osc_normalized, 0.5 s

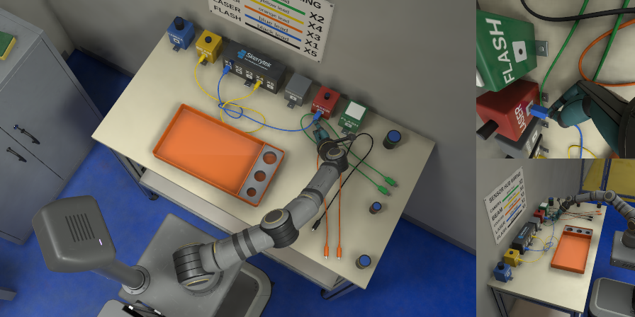R 680 -88 37, 68 73 -5, -3 -4 -100, 0, tips 10 37 102, 15 40 104, 6 37 53. Base. Camera -29 -250 1619, 28 20 -94, 50 -87 -3

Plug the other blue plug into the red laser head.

[-0.016, -0.005, -0.005, 0.000, 0.000, 0.000, 1.00, -0.006, 0.004, 0.010, -0.006, 0.015, 0.021, 0.000, 0.000, 0.000, 0.000, 0.000, 0.000]
